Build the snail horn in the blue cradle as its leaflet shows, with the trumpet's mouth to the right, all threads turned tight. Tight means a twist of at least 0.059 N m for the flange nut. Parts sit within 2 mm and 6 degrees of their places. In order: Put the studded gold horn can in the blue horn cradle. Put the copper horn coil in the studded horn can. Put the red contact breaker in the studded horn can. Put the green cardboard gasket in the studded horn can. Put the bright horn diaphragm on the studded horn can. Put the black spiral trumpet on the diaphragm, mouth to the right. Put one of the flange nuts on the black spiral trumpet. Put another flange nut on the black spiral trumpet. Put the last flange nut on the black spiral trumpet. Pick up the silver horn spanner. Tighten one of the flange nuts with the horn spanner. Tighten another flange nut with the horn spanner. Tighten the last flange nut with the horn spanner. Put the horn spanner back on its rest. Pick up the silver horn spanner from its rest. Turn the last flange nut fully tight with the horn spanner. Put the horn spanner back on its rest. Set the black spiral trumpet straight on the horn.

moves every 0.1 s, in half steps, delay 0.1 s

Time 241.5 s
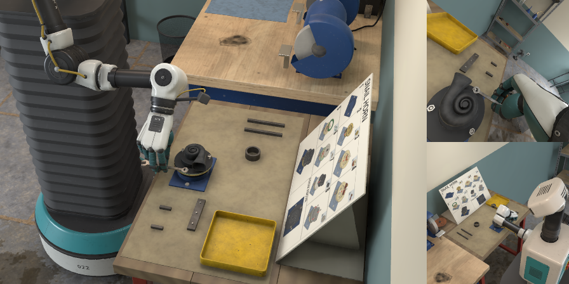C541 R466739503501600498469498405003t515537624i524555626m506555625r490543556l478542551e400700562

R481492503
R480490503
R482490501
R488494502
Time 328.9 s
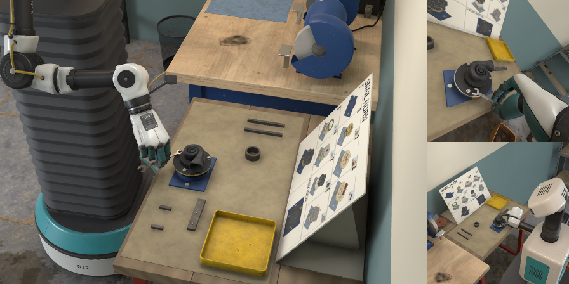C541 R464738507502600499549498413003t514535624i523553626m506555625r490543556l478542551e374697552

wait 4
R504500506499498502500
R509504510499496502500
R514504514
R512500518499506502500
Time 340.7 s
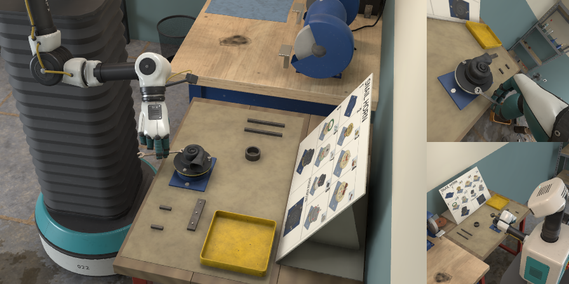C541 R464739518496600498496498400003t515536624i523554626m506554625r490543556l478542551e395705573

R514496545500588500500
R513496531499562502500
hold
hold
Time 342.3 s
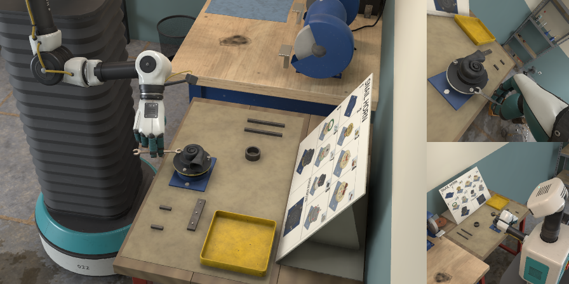C541 R461738514496600498511498401003t515536624i523554626m506554625r490543556l478542551e385704566

R527494470499426497500
R518496488499460497500
hold
hold
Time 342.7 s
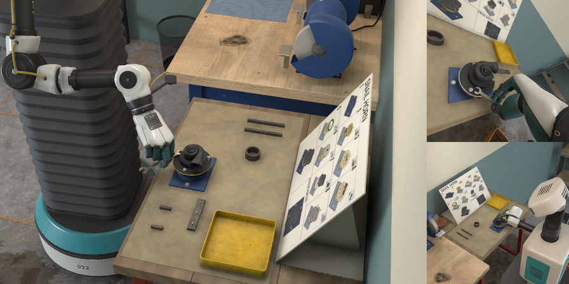C541 R465738506498600496560498420003t515536624i523554626m506554625r490543556l478542551e375697552

hold
hold
hold
hold
hold
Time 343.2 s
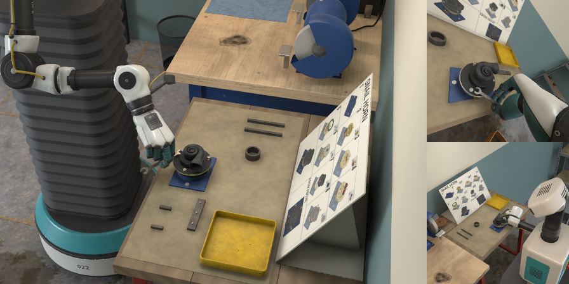C541 R466738506498600496561497420003t515536624i523554626m506554625r490543556l478542551e374697551

hold
R501498503500498500500
R503498503500494500500
R504502506
R505502509
R508502512
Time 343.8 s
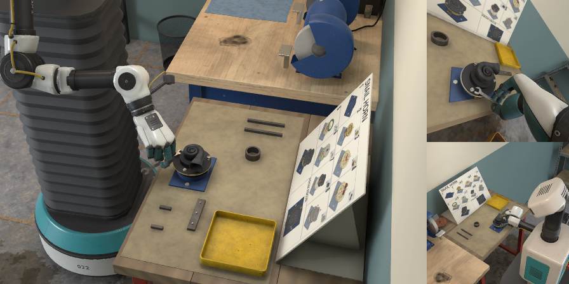C541 R466738507499600496563497422003t515536624i523554626m506554625r490543556l478542551e374697551

R508500516500506500500
R498500525500532500500
R485498531500564500500
R482496540500584500500
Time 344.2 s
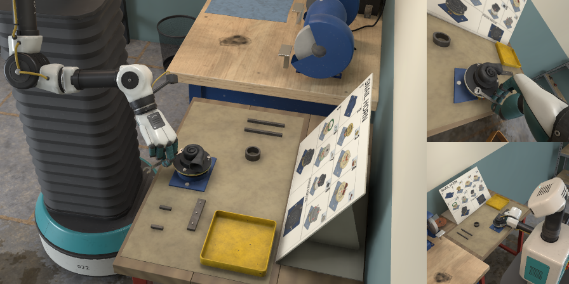C541 R466739510498600496553498415003t515536624i523554626m506554625r490543556l478542551e379701559

R487496542499584502500
R494498532499558502500
R498498516
hold
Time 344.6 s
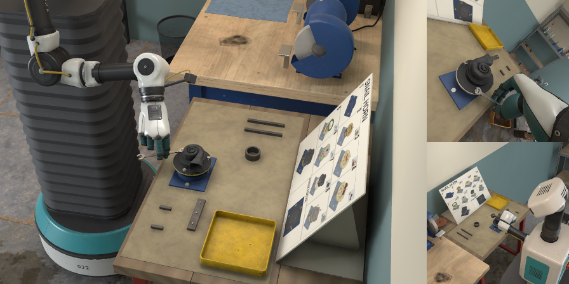C541 R464739516496600497512497401003t514536624i523554626m506555625r490543556l478542551e388704569

hold
R501496496500486500500
R502496490500472500500
R502496490500474500500
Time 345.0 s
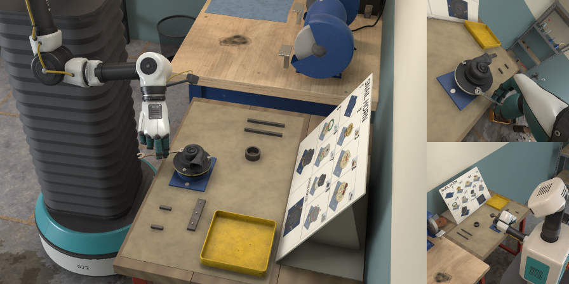C541 R464739515496600497514497401003t515536624i523554626m506555625r490543556l478542551e387704568

R498496495
R494498498
R489498496
R487494495
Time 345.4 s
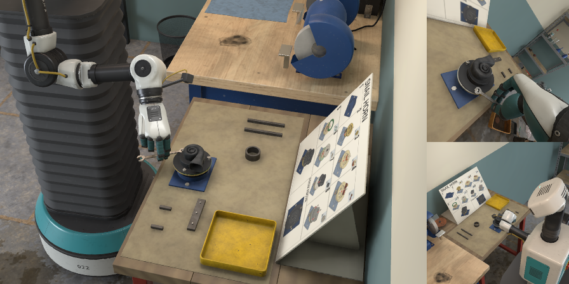C541 R464739514497600496523497403003t515536624i523554626m506555625r490543556l478542551e385704566

R485492494
R485492494
R485492494
R491492496
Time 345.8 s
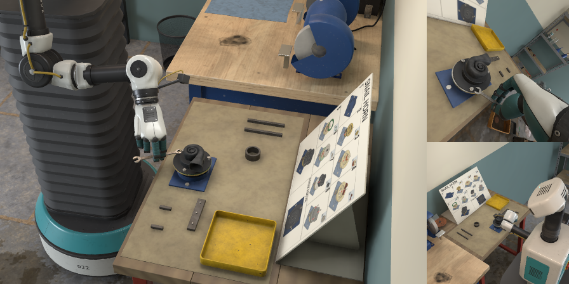C541 R461738512497600496523497403003t515536624i523554626m506555625r490543556l478542551e381703563

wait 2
R499498502
hold
R499486502
R499468502
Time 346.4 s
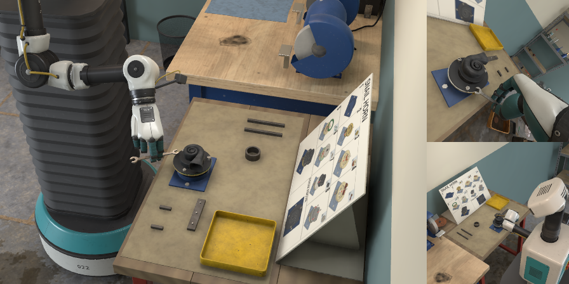C541 R460738512497600496523497403003t515536624i523554626m506555625r490543556l478542551e380703562

R501452503
R501444503
R511448500500490500500
R525456497500472500500
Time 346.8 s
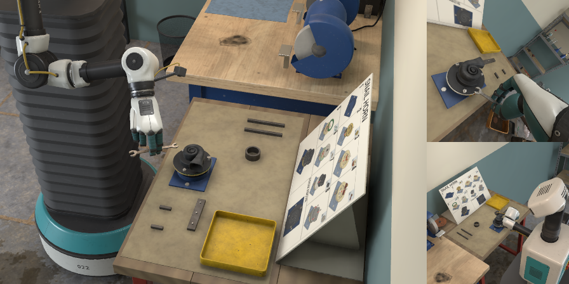C541 R460729512497600496523497403003t515536624i523554626m506555625r490543556l478542551e381701559

R541470495500454500500
R552480493500442500500
R555488492500438500500
R555490492500436500500
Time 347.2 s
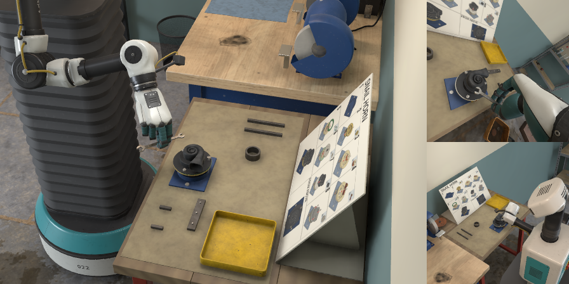C541 R467725511498600496546497411003t515536624i523554626m506555625r490543556l478542551e381699554

R557490493500436500500
R559492493500436500500
R557494493501438498500
R557496493499436497500
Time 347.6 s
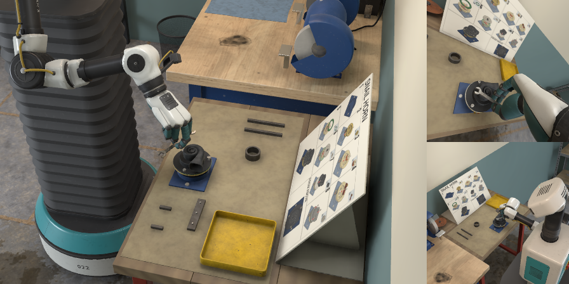C541 R477724509498600495578498437003t515536624i523554626m506555625r490543556l478542551e383694547

R555496492499436497500
R555498492500436500500
R556498490500436500500
R557500493501436498500
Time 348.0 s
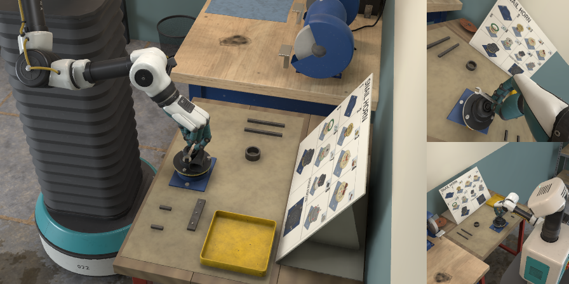C541 R488724507501600495597498474003t515536624i523554626m506555625r490543556l478542551e390690542

R557500493501436498500
R555500492500438500500
R552500493498440499500
R548500493499446497500
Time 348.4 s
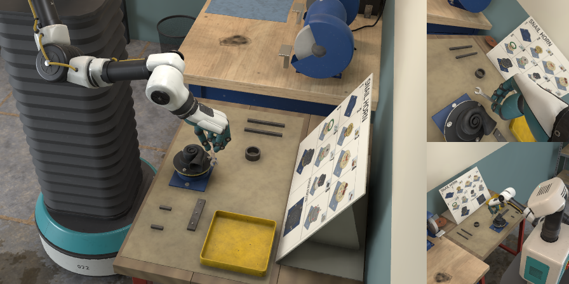C541 R500725505502600497598498520003t515536624i523554626m506555625r490543556l478542551e411682541

R543500496499450497500
R527498498500466500500
hold
R499496504
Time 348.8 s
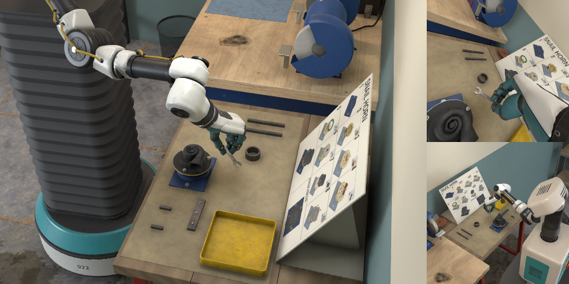C541 R508726504504600498588498547003t515536624i523554626m506555625r490543556l478542551e425672542

R497494503498500499500
hold
hold
R499494504e497506497
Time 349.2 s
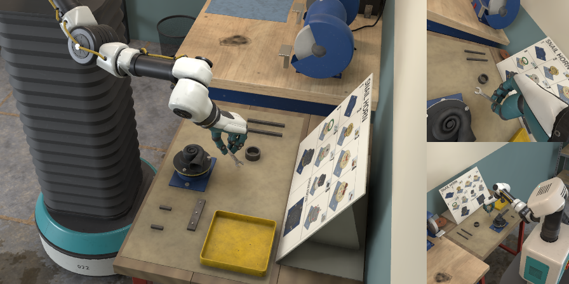C541 R507725504504600498588498547003t515536624i523554626m506555625r490543556l478542551e425672542

Re496516494
Re493528491
Re493532491
R497494501e496530490
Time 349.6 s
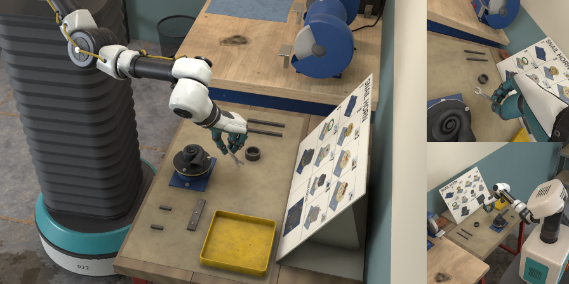C541 R508726504504600497588498547003t515536624i523554626m506555625r490543556l478542551e424675542

R497496501e497524492
Re500514494
R499494504
hold
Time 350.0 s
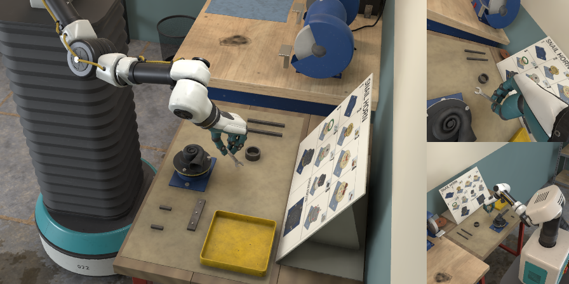C541 R507726504504600497588498547003t515536624i523554626m506555625r490543556l478542551e423681540

hold
hold
hold
hold
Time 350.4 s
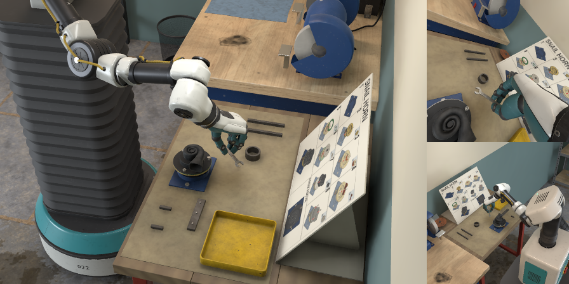C541 R507725504504600497588498547003t515536624i523554626m506555625r490543556l478542551e423681540

R498496506
B500499500
R498496510 B501497500
R497496512 B501496500
R497498512 B501495500
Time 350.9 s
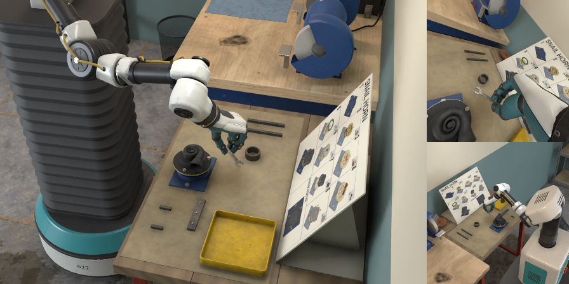C541 R508725504504600497588498547003t515536624i523554626m506555625r490543556l478542551e423682540

R498498516 B501493500
R498496521 B501492500
R498496521 B501491500
R497496523 B502491500
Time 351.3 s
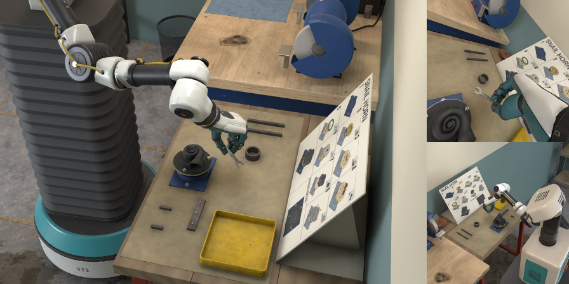C541 R508725504504600497588498547003t515536624i523554626m506555625r490543556l478542551e422683538

R498496527 B502490500
R499496530 B502489500
R498496532 B502487500
R496496531 B503486500
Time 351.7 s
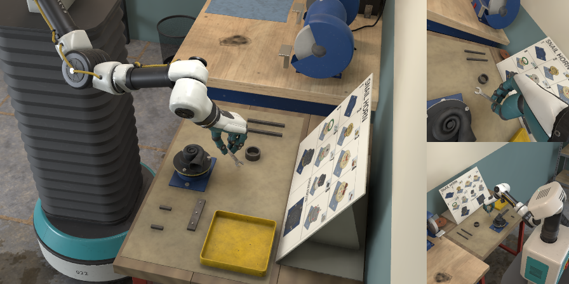C541 R508725504504600497588498547003t515536624i523554626m506555625r490543556l478542551e420686535

R498496532 B503486500
R499498534 B503485501
R500496537 B502485501
R499496540 B503484500
